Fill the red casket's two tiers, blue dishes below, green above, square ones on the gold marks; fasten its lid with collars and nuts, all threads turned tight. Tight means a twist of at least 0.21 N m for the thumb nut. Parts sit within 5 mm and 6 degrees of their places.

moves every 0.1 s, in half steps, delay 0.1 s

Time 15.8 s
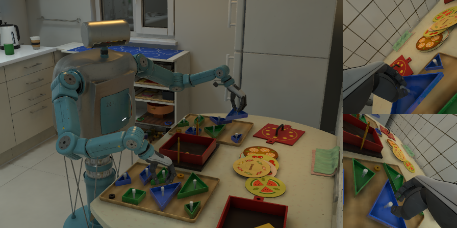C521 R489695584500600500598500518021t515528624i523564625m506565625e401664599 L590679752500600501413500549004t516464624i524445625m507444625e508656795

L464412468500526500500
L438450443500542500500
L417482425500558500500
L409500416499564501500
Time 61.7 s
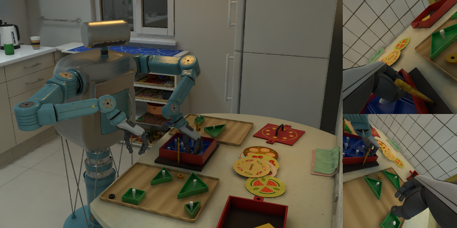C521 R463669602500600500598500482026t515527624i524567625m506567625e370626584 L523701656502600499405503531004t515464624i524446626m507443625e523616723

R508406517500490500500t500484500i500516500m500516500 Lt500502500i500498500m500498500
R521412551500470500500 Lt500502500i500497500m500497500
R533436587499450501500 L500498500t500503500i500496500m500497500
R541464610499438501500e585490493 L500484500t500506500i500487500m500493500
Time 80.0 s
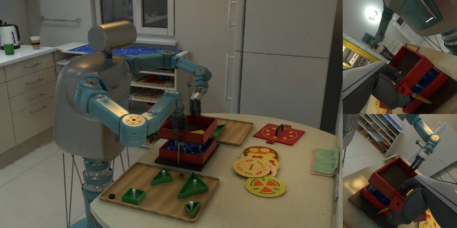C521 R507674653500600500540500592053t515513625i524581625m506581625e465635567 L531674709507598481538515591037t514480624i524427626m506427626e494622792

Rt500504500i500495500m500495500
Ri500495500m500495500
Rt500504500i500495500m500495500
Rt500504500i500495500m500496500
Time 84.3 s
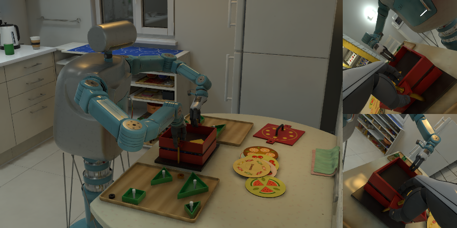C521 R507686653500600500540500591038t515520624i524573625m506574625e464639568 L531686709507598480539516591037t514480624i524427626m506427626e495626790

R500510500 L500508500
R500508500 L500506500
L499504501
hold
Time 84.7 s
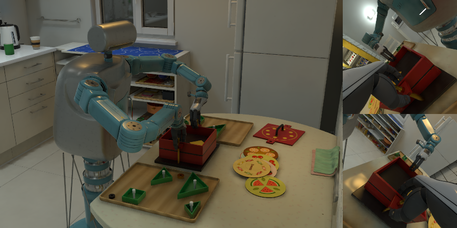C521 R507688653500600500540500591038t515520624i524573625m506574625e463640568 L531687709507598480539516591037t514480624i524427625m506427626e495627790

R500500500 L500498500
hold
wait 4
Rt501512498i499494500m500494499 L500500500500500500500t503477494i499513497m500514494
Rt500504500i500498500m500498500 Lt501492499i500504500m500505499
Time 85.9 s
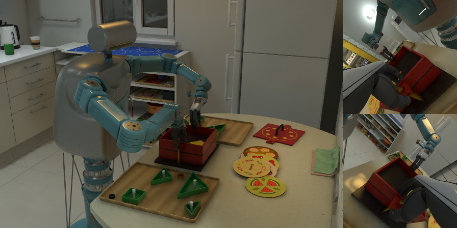C521 R507688653500600500540500591042t515518625i524575625m506575625e463640568 L531687709507598481539515591041t514482624i524425626m506425626e495627790

Rt500496500i500504500m500504500 Lt500505500i500495500m500495500
Lt501505500
Lt501503500m500498499
hold
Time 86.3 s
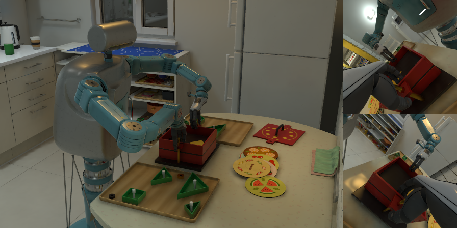C521 R507688653500600499540501591050t515514625i524579625m506579625e463641568 L531687709507598480539516591050t515486624i524420626m506421625e495627790

Lt500499500
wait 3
R500498500 L500498500
R500484500 L500486500
R499462499 L499468501
R493430490 L498440510500502500500
R484412474 L495426524503506500500
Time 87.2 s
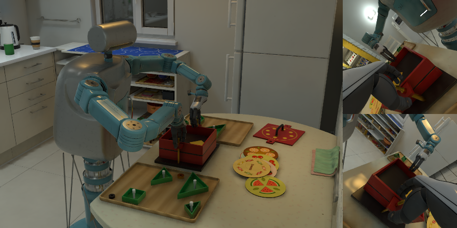C521 R506683652500600500541501591050t515514625i524579625m506579625e464637567 L531683709507598480539516591050t515486624i524420626m506421625e494625792

R464432443500496500500 L487446559507514502500
R444466412500494500500 L480478594508520503500e468482533
R434488397501492501500 L478496613510524504500
R430496392501492501500 L476500614511524503500
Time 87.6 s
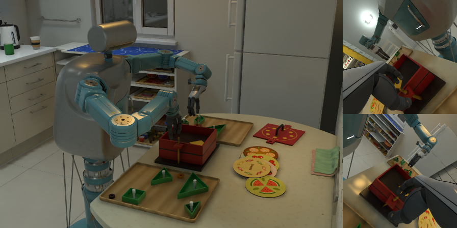C521 R500671642501600500539500592050t515514625i524579625m506579625e454631559 L529674721505599483547512587050t515486624i524420626m506421625e490621796

R432502391499492501500 L476504614513524502500
R432502391499492501500 L475502615513526502500
R430502392499492501500 L476502617513526502500
R429502391499492501500 L478502615513526502500
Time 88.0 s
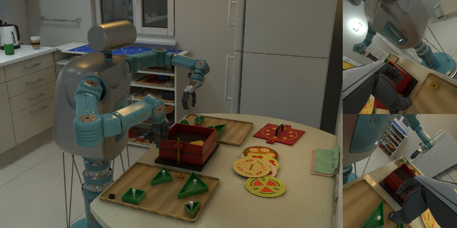C521 R484670616501600500533500595050t515514625i524579625m506579625e419623548 L523673748501600491564506577050t515486624i524420626m506421625e480620804

R430502390501492501500 L478510613513524502500
R433504390501494501500e391456516 L478524601511522500500e474496516
R433512392499494501500 L486554566508514500500
R437526400499492501500 L495582527
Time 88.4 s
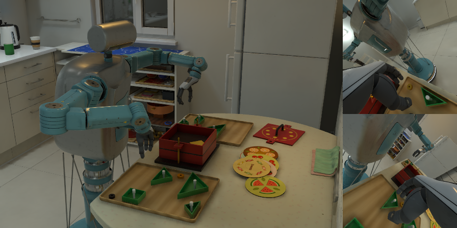C521 R471670597501600501528499596050t515514625i524579625m506579625e400615549 L519675768500600498574501567050t515486624i524420626m506421625e475620807

R453562428 L500586506503502500500
R477590461 L500568500
R490594484 L500546500
R496578496 L500528500
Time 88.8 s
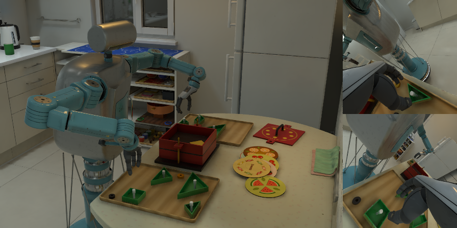C521 R461684581500600501525499597050t515514625i524579625m506579625e393612551 L518692771500600500576500565050t515486624i524420626m506421625e477624806

R499552499 L500512500
R499532499
hold
R500504500
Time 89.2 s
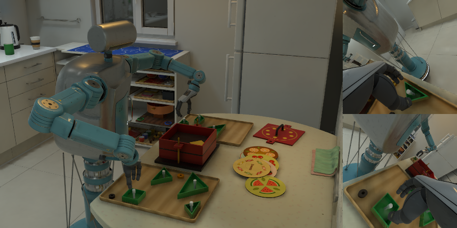C521 R461694581500600500525500597050t515514625i524579625m506579625e396614550 L518695771500600500576500565050t515486624i524420626m506421625e477625806

L500500500
hold
R500500500
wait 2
R500502500t500507500i500494500m500494500 Lt500494500i500506499m501505500
R500504500t500513500i500489500m500489500 Lt500489500i500512499m501511500
R500506500t500513500i500488500m500488500 Lt500488500i500512500m500512500
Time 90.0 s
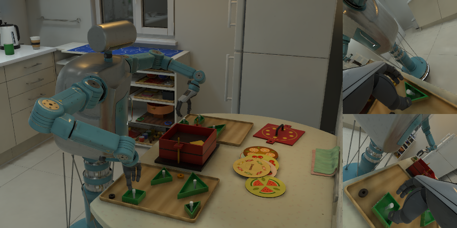C521 R461695581500600500525500597040t515519625i524574625m506575626e396614550 L518695771500600500576500565041t515481624i524425625m507425625e477624806

R501506501500498500500t500503500i500499500m500499500 Lt500493500i500507500m500507500
R501506501t501507498i500497499m500496499 Lt501493499i499503500m500503499
R500508500t500503500i500496500m500496500 Lt500501500i500502500m500501500
R501508499t501506499i500495500m500495499 Lt500499500i500501500
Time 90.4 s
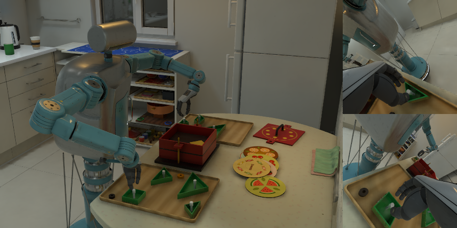C521 R461696581500600500524500597027t515527624i524569625m506569625e397614550 L518695771500600500576500565025t515473624i524433625m507433625e477624806

R501508501t501509498i499495499m500495498 Lt501490498i500506499m500505499
R501508501t500499500i499500500m501500500 Lt500499500i500502500m500501500
R500510500t500502500i500498500m500498500 Lt500495499i500503499m500502499
R500518500t499495502i501501501m500501502 Lt501488496i499507498m500506498
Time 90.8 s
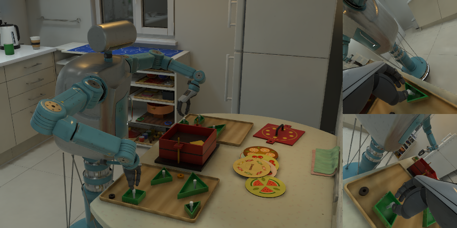C521 R461698581500600500524500597017t516532623i523565625m507565624e398615550 L518695771500600500576500565018t516469623i524436625m506435624e477624806

R501524501t500501500i500499500m500499500 Lt500499500i500501500m500501500
R500522500t500497500i500501500m500501500 Lt500494499i500503500m500503500
R500514500499500499500 Lt499509503i501495502m500496502
R500506500
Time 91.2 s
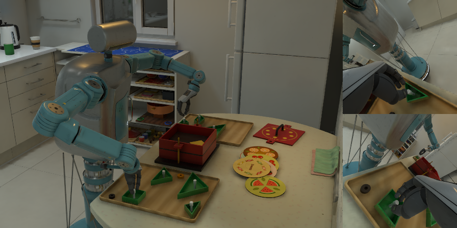C521 R462702581500600500524500597019t515530624i524564625m507564625e400616549 L518695771500600500576500565010t516464622i524439624m507438624e477624806

hold
hold
Rt500504500i500496500m500496500
hold
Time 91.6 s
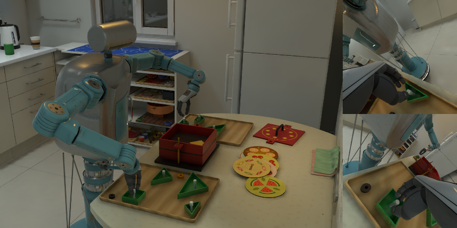C521 R462703581501600500524500597021t515529624i524565625m506565625e400616549 L518695771500600500576500565020t515471624i524436626m507435625e477624806

Ri500495500m500496500
Rt500503500i500495500m500496500
Rt500503500i500495500m500496500
Ri500495500m500496500
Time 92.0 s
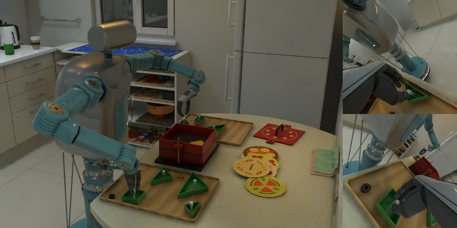C521 R462703581501600500524500597011t516533624i524559625m506560625e400616549 L518695771500600500576500565020t515471624i524436626m507435625e477624806

Rt500503500i500495500m500496500
Rt500499500i500498500m500496500
Ri500500499m500495500
Rt500503499i499498499m500499499
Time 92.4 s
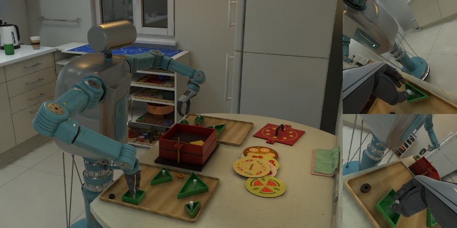C521 R462702581501600500524500597008t515533624i524556626m507555625e400616549 L518695771500600500576500565020t515471624i524436626m507435625e477624806

Rt500509498i499496499m500499499
Rt500508498m500501499
Rm500499499
Rt501506498m499497498
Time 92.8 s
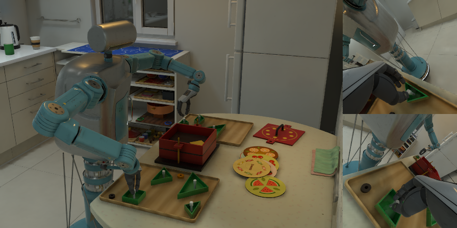C521 R462703581501600500524500597006t515535624i524555626m507557625e400616549 L518695771500600500576500565020t515471624i524436626m507435625e477624806

hold
Ri499496498
Rt501507498i499495498m500497499
R500498500
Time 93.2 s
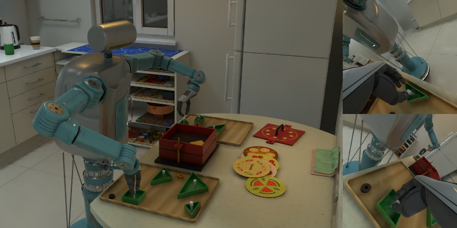C521 R462703581501600500524500597005t515535624i524555625m506556624e400616549 L518695771500600500576500565020t515471624i524436626m507435625e477624806

R500484500
R500464500
R500432500t501508498
R501402501
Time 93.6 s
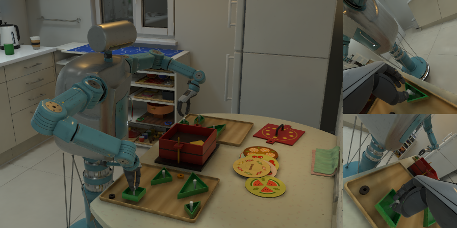C521 R462695581501600500524500597005t515535624i524555625m506556625e397614550 L518695771500600500576500565020t515471624i524436626m507435625e477625806

R507386507500498500500i499495498m500497499e469486511
R514384517501496501500t501509497i499494498m500496498e486498505
R532400542501490501500
R549420566501484501500
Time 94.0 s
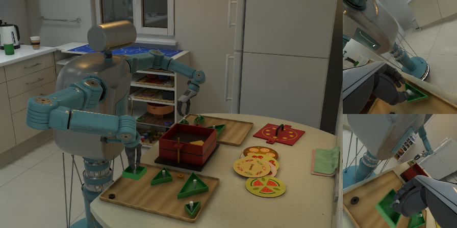C521 R464674584501600499522500597004t515536624i524554625m506556625e392612552 L518695771500600500576500565020t515471624i524436626m507435625e477625806

R565444585501480501500
R570464593503478500500
R573478599501476499500
R573488599501476499500e643540507
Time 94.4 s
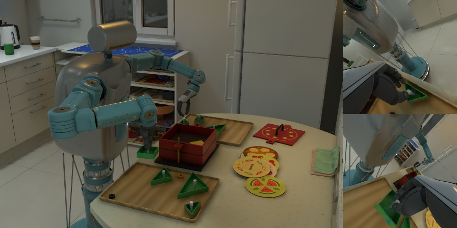C521 R477663602500600500507500600004t515536624i524554625m506556625e411619548 L518695771500600500576500565020t515471624i524436626m507435625e477625806

R574494601501476499500t501508498i498495498m500497499e644532523
R574498601501476499500e643526540
R574500601503476500500e637524554
R573500599503476500500e629518565
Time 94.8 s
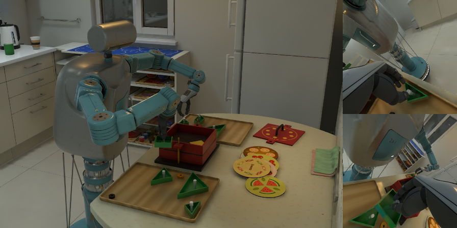C521 R492662623500600501490499599005t515536624i524554625m506556625e442626552 L518695771500600500576500565020t515471624i524436626m507435625e477624806

R573500599501476499500e620512576
R574500601500476497500e611506587
R574500601501476499500e600502598
R573502599501476499500e590498605
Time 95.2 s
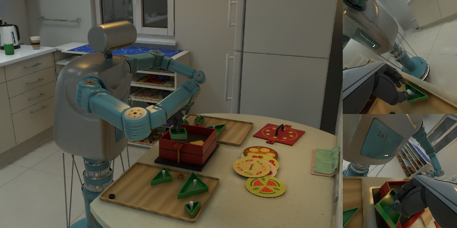C521 R510662647499600501470498595005t515536624i524554625m507556625e473629574 L518695771500600500576500565020t515471624i524436626m507435625e477625806

R574504598501478499500e580494615
R574510598501478499500e569492625
R571514595501478499500e557490631
R565520585501480499500e541490630
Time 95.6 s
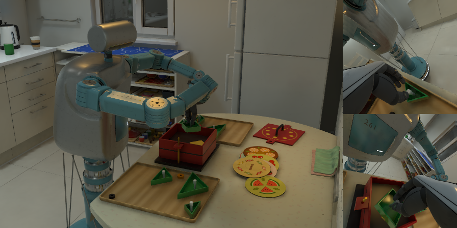C521 R525664667498600502455497589005t515536624i524554625m507556625e488627600 L518695771500600500576500565020t515471624i524436626m507435625e477625806

R544536558500486497500t502509497i499494498
R526546530502492496500
R511542509
R504528502
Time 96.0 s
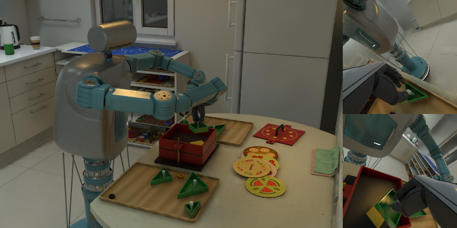C521 R531672676499600502448497585004t516536624i524554625m507556625e491629615 L518695771500600500576500565020t515471624i524436626m507435625e477625806

R501514499
hold
hold
R500500500
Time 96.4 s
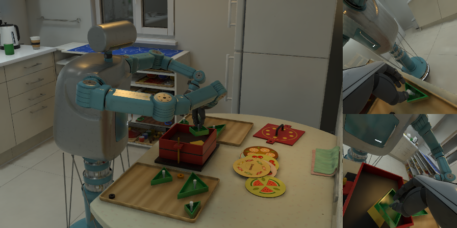C521 R531673676499600503448497586004t516536624i524554625m507556625e491630614 L518695771500600500576500565020t515471624i524436626m507435625e477625806

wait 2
R496510501 L501512499
R494522500501498501500 L501524499
R496530498 L501532499
R500528497 L500532500
